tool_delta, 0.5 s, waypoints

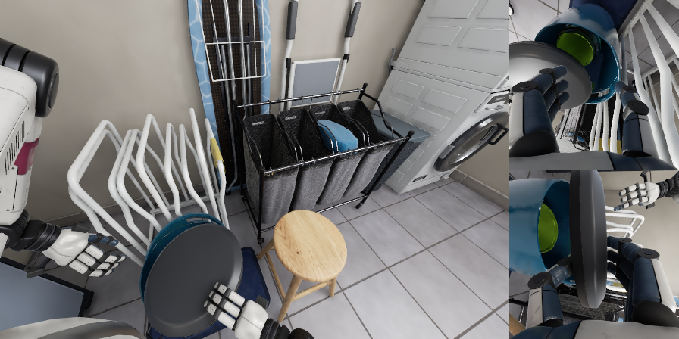R -102 586 107, -86 19 47, -22 -98 0, 37, tips 0 -30 143, 23 25 147, 0 25 147, -23 24 147. L -435 534 213, 39 91 16, -64 14 76, 73, tips 0 43 153, 23 -48 147, 0 -47 147, -23 -48 147. Camera 1128, 0 67 74, 100 0 0

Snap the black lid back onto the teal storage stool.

R501500501498499499486t500530489i500479492m500480493r500480493 L500500500500500500553t500528492i500478500m500478500r500479500
